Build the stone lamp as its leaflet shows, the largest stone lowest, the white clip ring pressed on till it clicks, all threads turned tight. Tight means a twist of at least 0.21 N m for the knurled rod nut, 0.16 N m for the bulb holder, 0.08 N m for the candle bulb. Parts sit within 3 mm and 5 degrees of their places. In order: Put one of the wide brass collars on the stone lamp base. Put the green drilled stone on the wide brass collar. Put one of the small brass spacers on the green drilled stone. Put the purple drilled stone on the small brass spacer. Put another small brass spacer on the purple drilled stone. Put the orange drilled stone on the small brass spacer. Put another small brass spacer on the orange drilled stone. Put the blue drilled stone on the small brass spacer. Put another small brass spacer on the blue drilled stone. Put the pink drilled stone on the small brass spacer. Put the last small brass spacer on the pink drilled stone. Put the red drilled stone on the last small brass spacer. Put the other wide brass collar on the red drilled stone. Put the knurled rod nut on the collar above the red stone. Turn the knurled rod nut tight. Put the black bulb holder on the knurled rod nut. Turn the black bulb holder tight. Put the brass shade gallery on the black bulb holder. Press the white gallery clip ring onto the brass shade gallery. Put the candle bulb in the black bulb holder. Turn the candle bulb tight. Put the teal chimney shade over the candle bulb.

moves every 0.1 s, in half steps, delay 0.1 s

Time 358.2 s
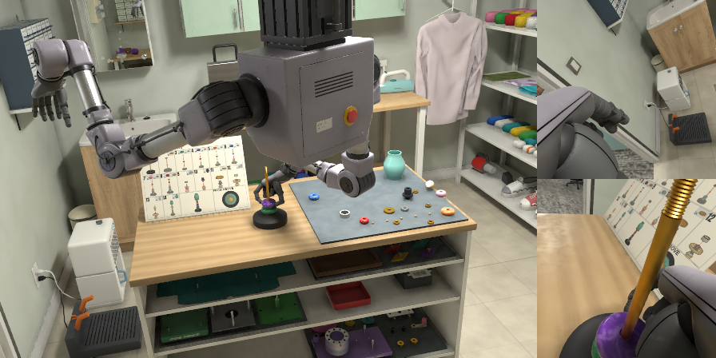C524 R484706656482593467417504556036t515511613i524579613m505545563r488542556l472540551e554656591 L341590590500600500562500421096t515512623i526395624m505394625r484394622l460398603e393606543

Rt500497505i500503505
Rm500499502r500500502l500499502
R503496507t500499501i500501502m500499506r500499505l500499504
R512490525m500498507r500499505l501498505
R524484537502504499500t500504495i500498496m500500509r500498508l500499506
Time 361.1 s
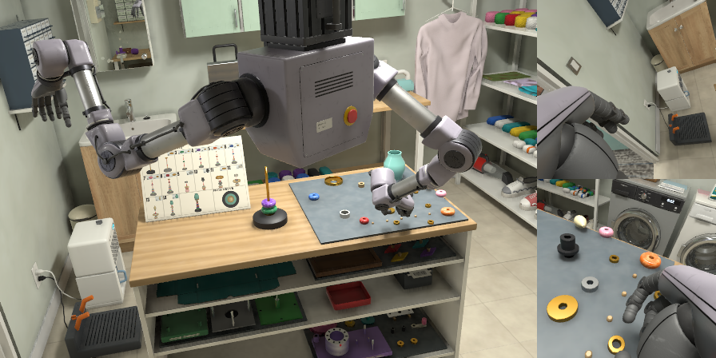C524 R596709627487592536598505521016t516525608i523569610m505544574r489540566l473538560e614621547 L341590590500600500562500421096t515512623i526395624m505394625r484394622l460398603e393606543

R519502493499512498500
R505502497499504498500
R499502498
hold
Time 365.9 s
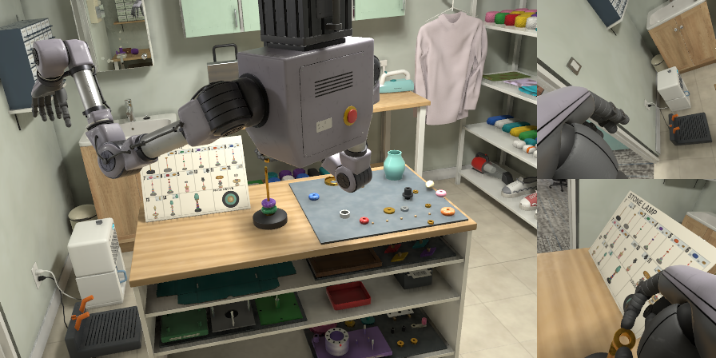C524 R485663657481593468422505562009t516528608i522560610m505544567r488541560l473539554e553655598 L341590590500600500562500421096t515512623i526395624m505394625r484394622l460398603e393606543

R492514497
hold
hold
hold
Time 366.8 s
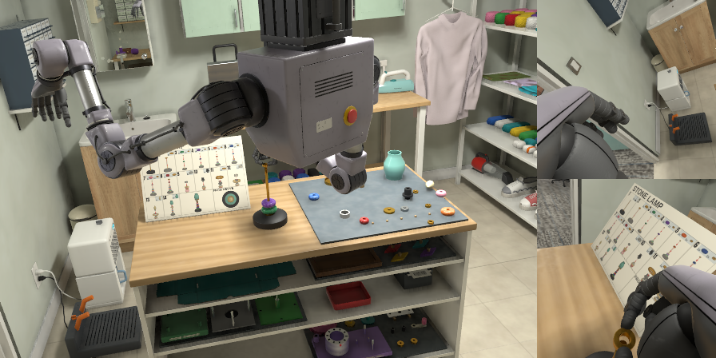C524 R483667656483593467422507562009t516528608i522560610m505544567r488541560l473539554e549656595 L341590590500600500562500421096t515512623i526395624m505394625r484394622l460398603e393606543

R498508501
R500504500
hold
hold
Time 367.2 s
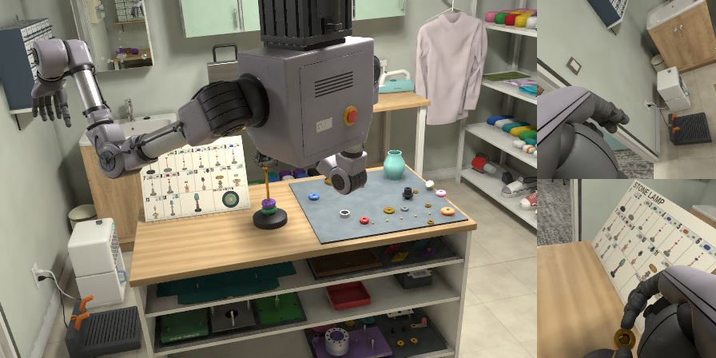C524 R484669656483593467422508562009t516528608i522560610m505544567r488541560l473539554e549656595 L341590590500600500562500421096t515512623i526395624m505394625r484394622l460398603e393606543

hold
R500532500
R500564500
R502586499499500503500
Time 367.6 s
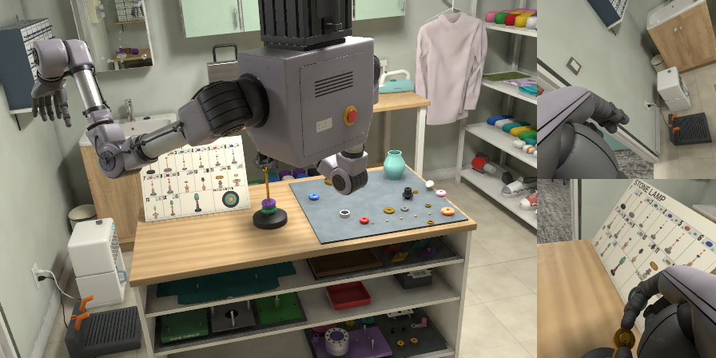C524 R484673656483593467422508562009t516528608i522560610m505544567r488541560l473539554e549656594 L341590590500600500562500421096t515512623i526395624m505394625r484394622l460398603e393606543

R501592502
R500596500502500504500
R500590500
R502572499t500504498r500501499
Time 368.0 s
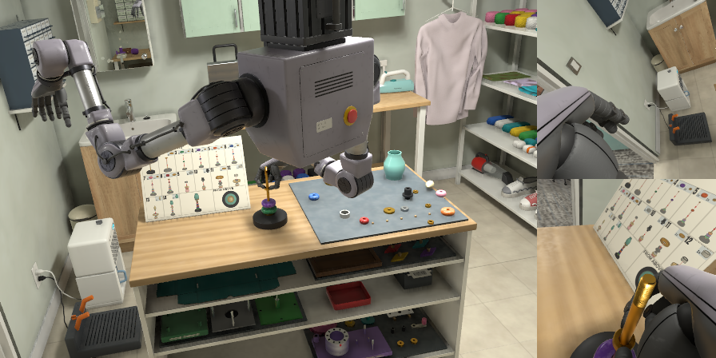C524 R483693656482593467421506561009t516528608i522560610m505544567r488541560l473539554e553656590 L341590590500600500562500421096t515512623i526395624m505394625r484394622l460398603e393606543

R500550500t500503499i500498499
R500526500t500501500i500499500r500499500
R500510500503500501500t500499500i500501500r500499501
hold
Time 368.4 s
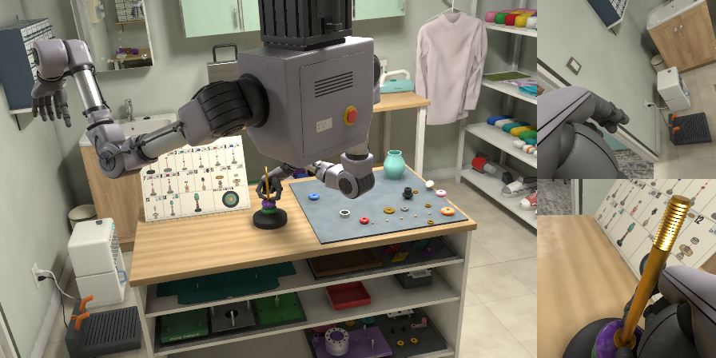C524 R484702656481593467421506561009t515528608i522561610m505544567r488541559l473539554e553657589 L341590590500600500562500421096t515512623i526395624m505394625r484394622l460398603e393606543

Rt500498500
Ri500501500
Rt500496500i500503500
Rt500496500i500505500
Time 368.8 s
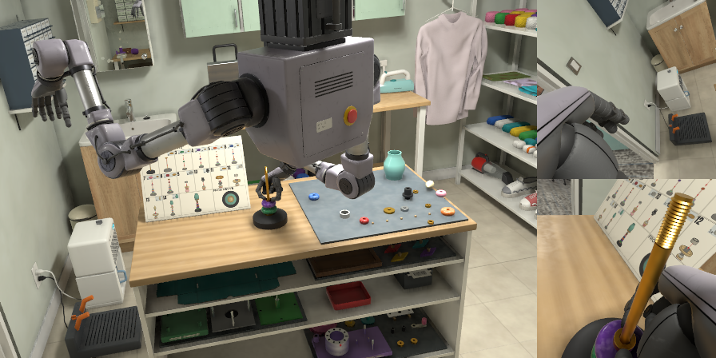C524 R484702656481593468421505561012t515526608i522562610m505544567r488541560l473539554e553657588 L341590590500600500562500421096t515512623i526395624m505394625r484394622l460398603e393606543

Ri500503500
R502498504t501500500i500503500m500500503r500500503l500499502
R511490519t500502500m500500504l500499503
R525482535500504500500t501500500i500504500m500500505r500499504l500499503
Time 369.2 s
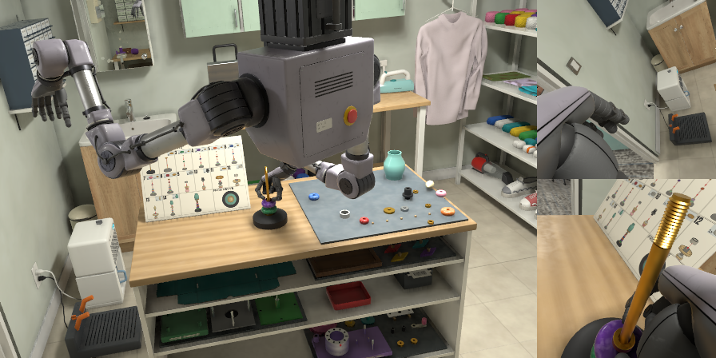C524 R484702657481593468421505561017t516523608i523566610m505544568r489541561l473538555e554657589 L341590590500600500562500421096t515512623i526395624m505394625r484394622l460398603e393606543

R546482536500512500500t500496500i501507500m500500504r500499503l500500503
R564492523500524500500t500492500i501509500m500500503
R592502508500542500500t500490504i501511503m500500502r500500502l500500502
R610508495500556500500t500490507i501509507
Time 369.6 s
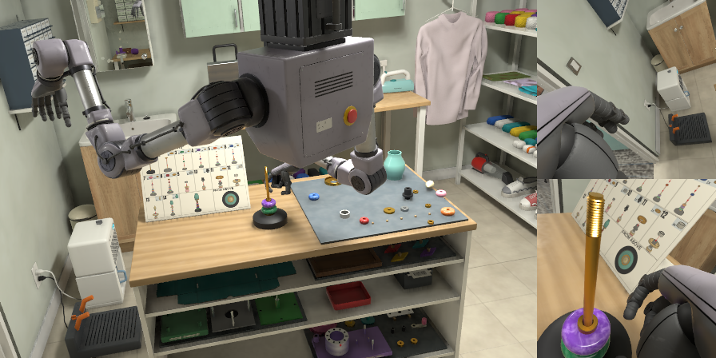C524 R495699663477593471430505571026t516518608i523575610m505544573r489540565l473538558e563656593 L341590590500600500562500421096t515512623i526395624m505394625r484394622l460398603e393606543

R620510488500562500500t500494506m500500501
R618510489501562502500
R620510488503562501500
R620510488502562499500
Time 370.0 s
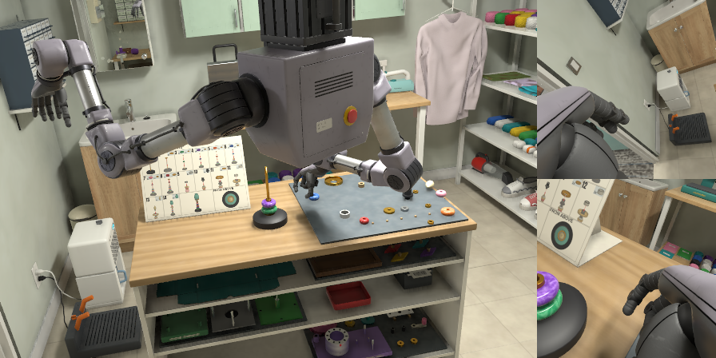C524 R519701662466593483467505594037t516511615i524582617m505544574r489540566l473538559e588650581 L341590590500600500562500421096t515512623i526395624m505394625r484394622l460398603e393606543

R618510489502562499500
R620512488500564500500
R618512487500562500500
R618512489502564499500
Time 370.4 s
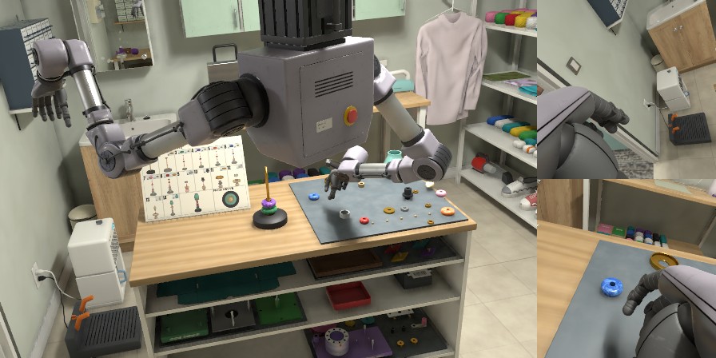C524 R544703660462593500512505599037t516511615i524582617m505544574r489540566l473538559e606639572 L341590590500600500562500421096t515512623i526395624m505394625r484394622l460398603e393606543

R618510489502564499500
R616510488501562497500
R619512491501564497500
R617512491502564499500
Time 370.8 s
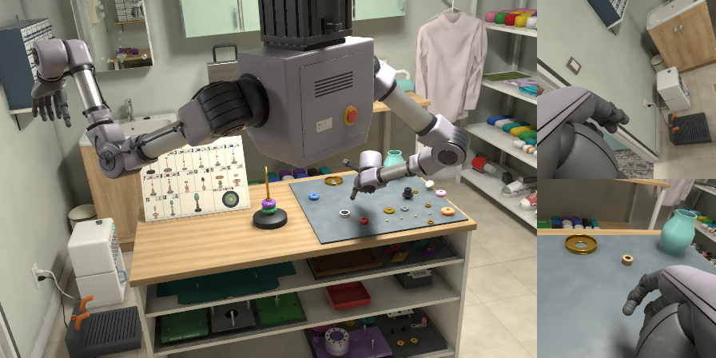C524 R569704658466593517555505584037t516511615i524582617m505544574r489540566l473538559e618627571 L341590590500600500562500421096t515512623i526395624m505394625r484394622l460398603e393606543

R617510490502562499500
R615510490501562497500
R604510491499558498500
R593508492499550498500
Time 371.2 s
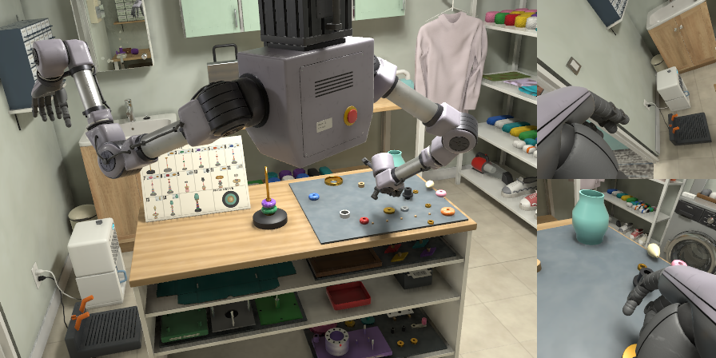C524 R594707657477592531586504551037t516511615i524582617m505544574r489540566l473538559e625619574 L341590590500600500562500421096t515512623i526395624m505394625r484394622l460398603e393606543

R574506494499540498500
R551504496499528498500
R526504499499514498500
hold
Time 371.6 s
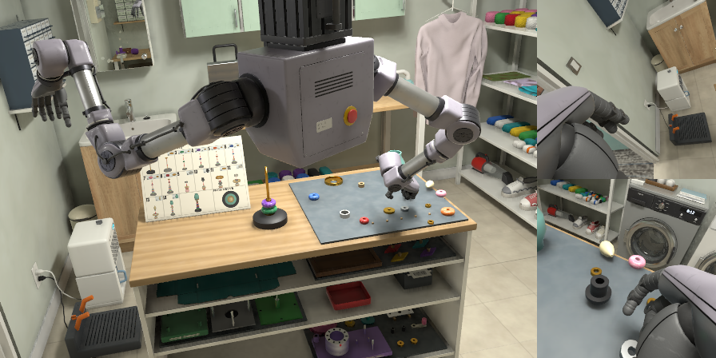C524 R608708656486593535596505528037t516511615i524582617m505544574r489540566l473538559e628614579 L341590590500600500562500421096t515512623i526395624m505394625r484394622l460398603e393606543

R500500500
hold
B499500500
B492497500
B480491500
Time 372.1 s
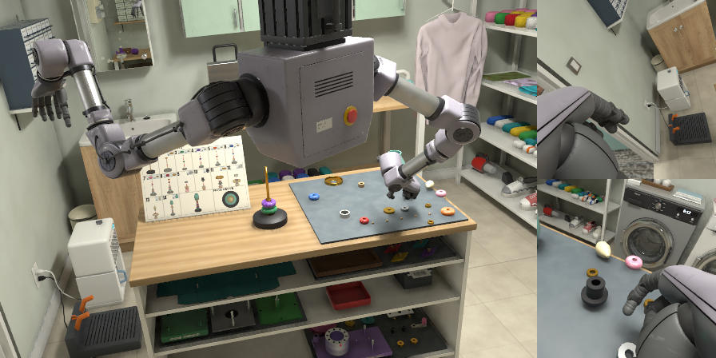C524 R608708656486593535596504527037t516511615i524582617m505544574r489540566l473538559e629614578 L341590590500600500562500421096t515512623i526395624m505394625r484394622l460398603e394606542

B466484501
B456479502
B448476502
B445475502
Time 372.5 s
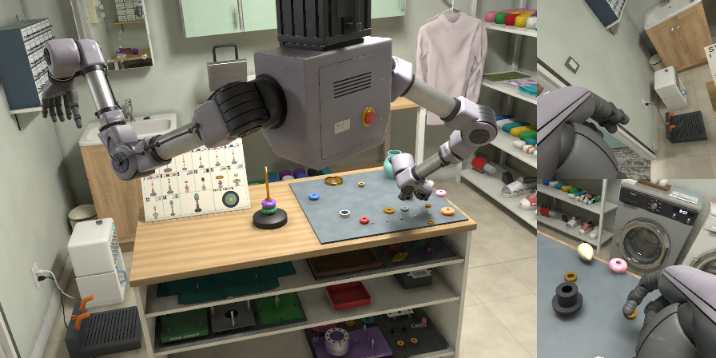C524 R620708650486593535596504528037t516511615i524582617m505544574r489540566l473538559e640614573 L353590583500600500562500421096t515512623i526395624m505394625r484394622l460398603e406606536

B445475502
B451477502
B458480501
B469485501
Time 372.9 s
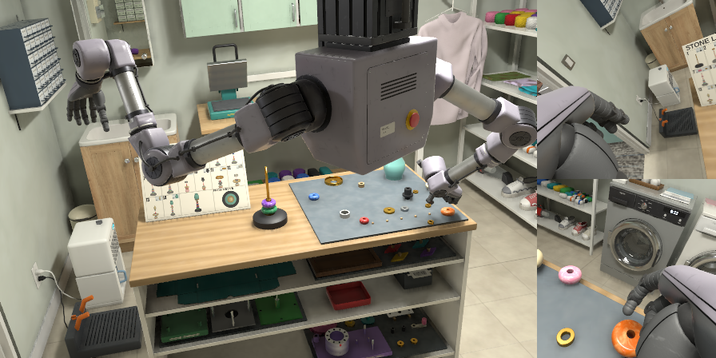C524 R642708639486593535596504528037t516511615i524582617m505544574r489540566l473538559e662614562 L375590570500600500562500422096t515512623i526395624m505394625r484394622l460398603e428606524

B482492501
hold
hold
hold
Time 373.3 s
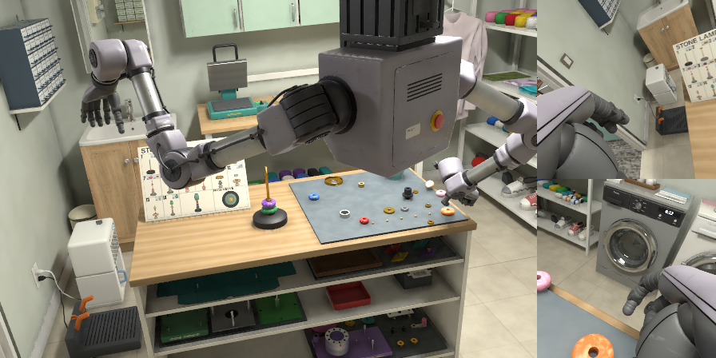C524 R651708634486593535596504528037t516511615i524582617m505544574r489540566l473538559e672614558 L384590565500600500563500422096t515512623i526395624m505394625r484394622l460398603e437606519

hold
hold
hold
R496514511500498500500
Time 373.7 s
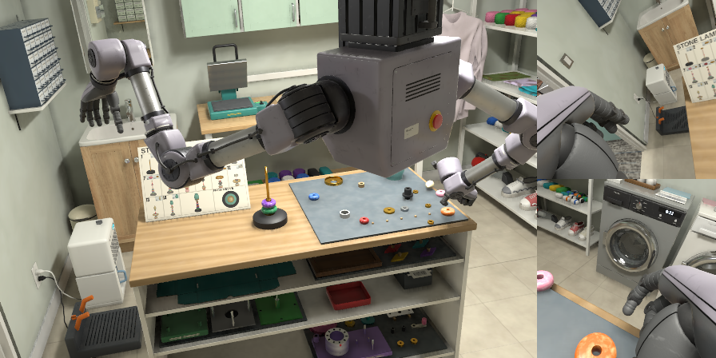C524 R650708635486593535596504528037t516511615i524582617m505544574r489540566l473538559e671614558 L384590566500600500563500422096t515512623i526395624m505394625r484394622l460398603e437606519

R490528520
R487538524500498500500
R490540522
R494540516
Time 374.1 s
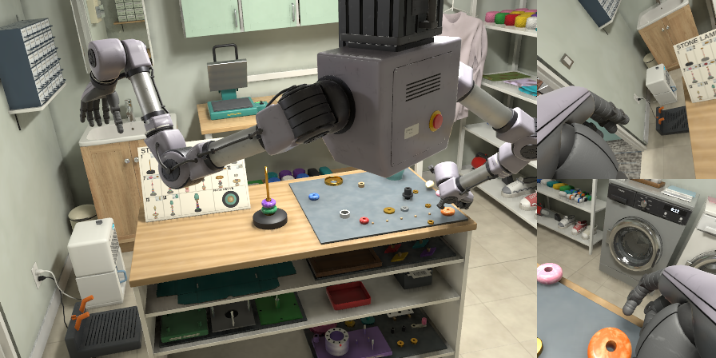C524 R649714639485593534595504530037t516511615i524582617m505544574r489540566l473538559e666621557 L384590566500600500563500422096t515512623i526395624m505394625r484394622l460398603e437606519

R494536507t500502498i500499498
R498528501t500505493i500496493
R502518499i500496493
R503510501t500504496i500496495
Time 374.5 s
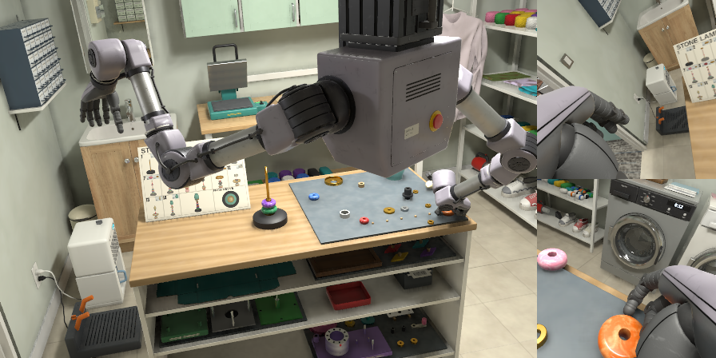C524 R648721640485593534595504530032t516514611i524579612m505544574r489540566l473538559e660629555 L384590566500600500563500422096t515512623i526395624m505394625r484394622l460398603e437606519

R502506499t500499501i500495499
R499506498500500500500
Rt500501500i500499500
Rt500506498i500498499m500500501r500500499l500500499
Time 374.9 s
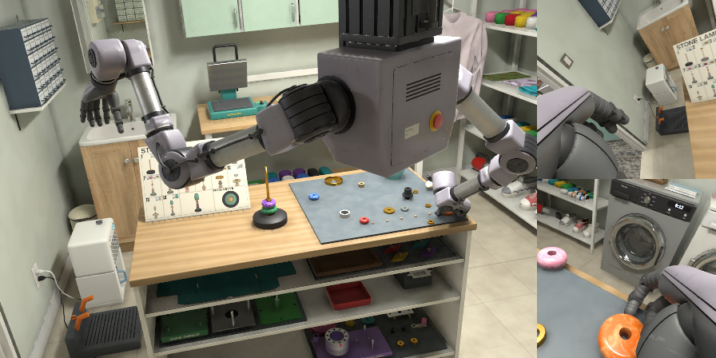C524 R648721640486593534595503530031t516514610i524576610m505543572r489540566l473538559e659630555 L384590566500600500563500422096t515512623i526395624m505394625r484394622l460398603e437606519

Rt501509498i500495498m500500497r500500497l500500497
hold
R499504498t500508498i499494498m500500497r500500497
R500500500m500500497r500500497l500500498
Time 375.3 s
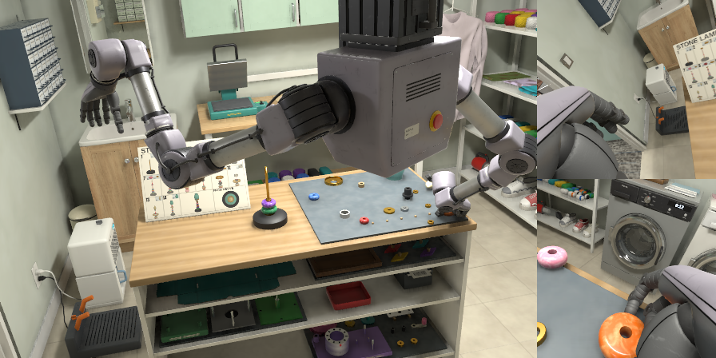C524 R648722640486593534595504530028t516516609i524576609m505544569r489540563l473538556e659631555 L384590566500600500563500422096t515512623i526395624m505394625r484394622l460398603e437606519

R502480499m500500497l500500498
R497460499500498500500m500500497r500500497l500500498
R478448504500488500500t502507499m500500497r500501497l500501498
R450450510500478500500
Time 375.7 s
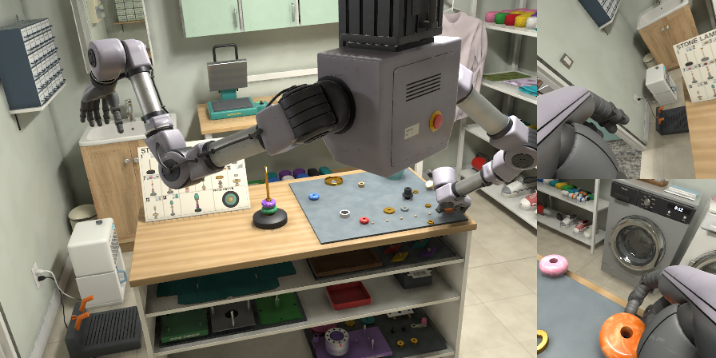C524 R647716640485593534595504532028t514517609i524576609m505544566r489540560l473538554e662627556 L384590566500600500563500422096t515512623i526395624m505394625r484394622l460398603e437606519

R419454516500464500500m500501498r500501498l500501498
R397460520500452500500
R384462521500448500500m500501498r500501498l500501498
R382462522500448500500
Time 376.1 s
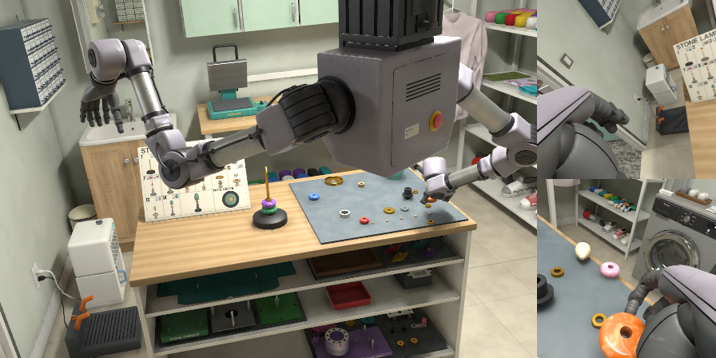C524 R629707643476593528582503557029t515516609i524576609m505545564r488541557l473539552e664625556 L384590566500600500563500422096t515512623i526395624m505394625r484394622l460398603e437606519

R382460522501446502500
R382460522499446503500
R380460523498446501500
R382462522500446500500
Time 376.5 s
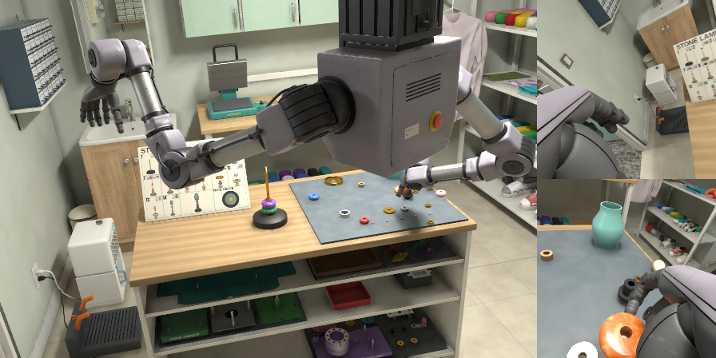C524 R603698648467593517554504584029t515516609i524576609m505545562r488542556l472540551e657632557 L384590566500600500563500422096t515512623i526395624m505394625r484394622l460398603e437606519

R382460522501446502500
R382460522501446502500
R382460522500446500500
R380460523500446500500
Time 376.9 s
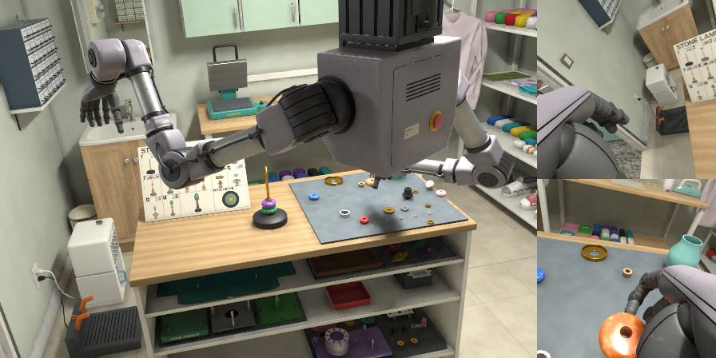C524 R577690652463593503517504598029t515516609i524576609m505545562r488542556l472540551e645642560 L384590566500600500563500422096t515512623i526395624m505394625r484394622l460398603e437606519

R379460524498446501500
R382460522498446501500
R379458524500446500500
R382462522500448500500
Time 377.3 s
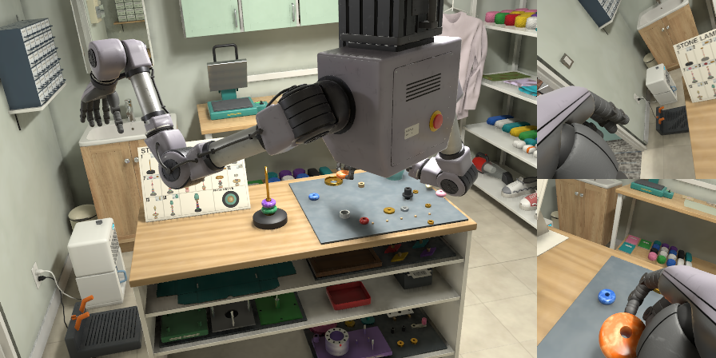C524 R551682656464593488477504597029t515516609i524576609m505545562r488542556l472540551e624652571 L384590566500600500563500422096t515512623i526395624m505394625r484394622l460398603e437606519

R379460524500446500500
R380460523500446500500
R376458523500446500500
R380460521500448500500
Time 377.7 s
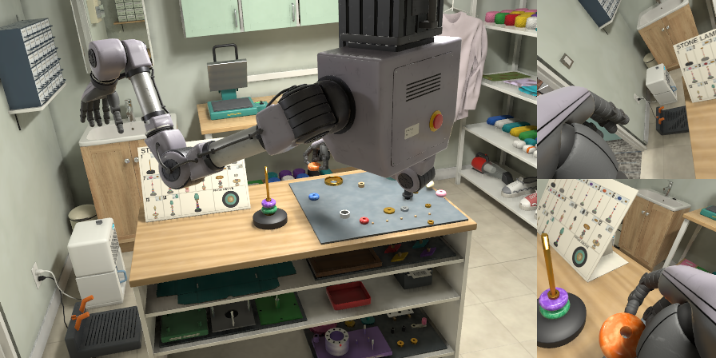C524 R526673660472593475441504581029t515516609i524576609m505545562r488542556l472540551e598653585 L384590566500600500563500422096t515512623i526395624m505394625r484394622l460398603e437606519

R380460523500448500500
R380460523500448500500
R392464520500452500500
R407468515500460500500
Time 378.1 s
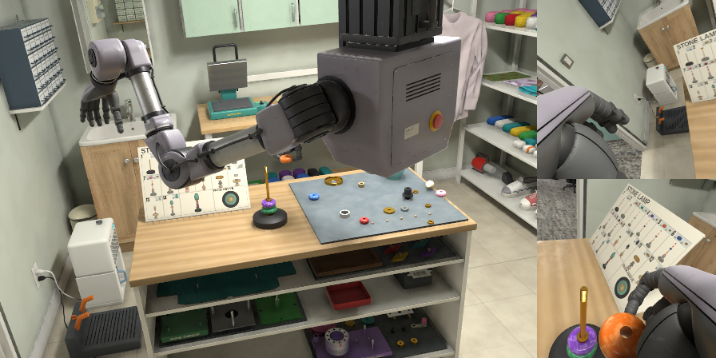C524 R501665665484593466415504553029t515516609i524576609m505545562r488542556l472540551e572642600 L384590566500600500563500422096t515512623i526395624m505394625r484394622l460398603e437606519

R425474513501468502500
R444482508501476502500
R470490507502488499500
R490496502
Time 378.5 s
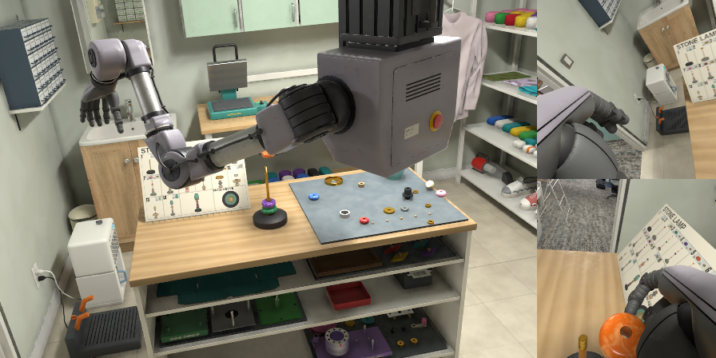C524 R486660667491592463405504532029t515516609i524576609m505545562r488542556l472540551e556627610 L384590566500600500563500422096t515512623i526395624m505394625r484394622l460398603e437606519

hold
hold
R498504486
R495510469
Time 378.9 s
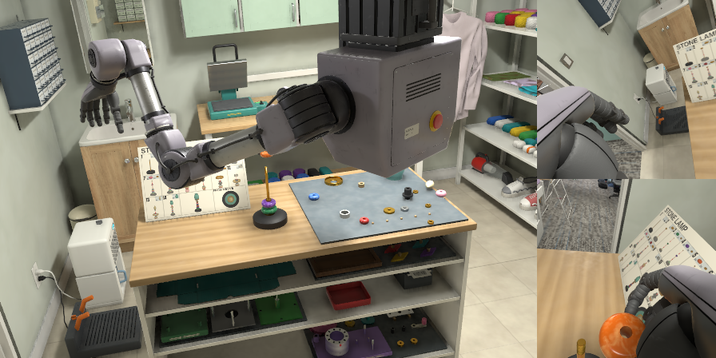C524 R486660667492593464405504532029t515516609i524576609m505545562r488542556l472540551e555626611 L384590566500600500563500422096t515512623i526395624m505394625r484394622l460398603e437606519

R493514457
R493514457498500501500
R495516467
R497516479
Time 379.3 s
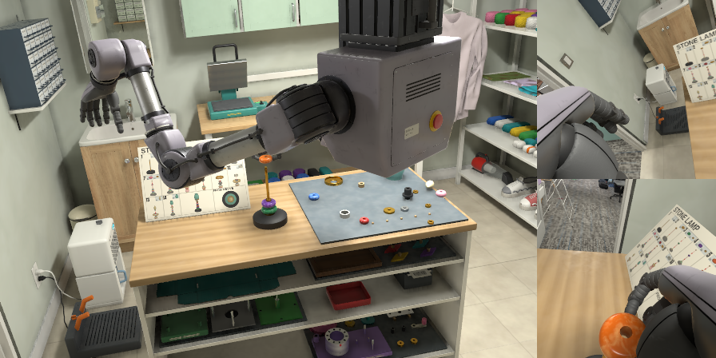C524 R484663658491593463406504532029t515516609i524576609m505545562r488542556l472540551e555631604 L384590566500600500563500422096t515512623i526395624m505394625r484394622l460398603e437606519

R498510490
hold
hold
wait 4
R499498503
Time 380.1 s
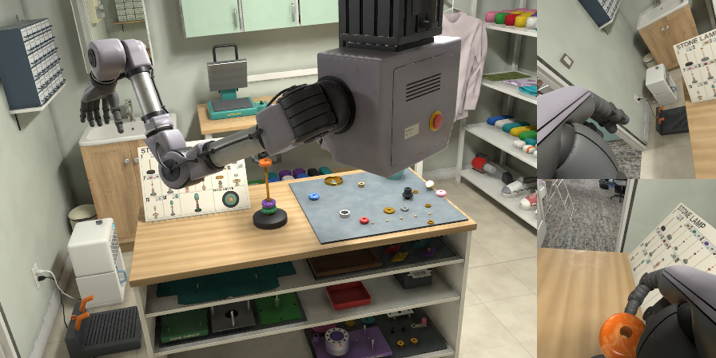C524 R484665656491592463405504532029t515516609i524576609m505545562r488542556l472540551e555633601 L384590566500600500563500422096t515512623i526395624m505394625r484394622l460398603e437606519

hold
hold
hold
R501504497
R501506497
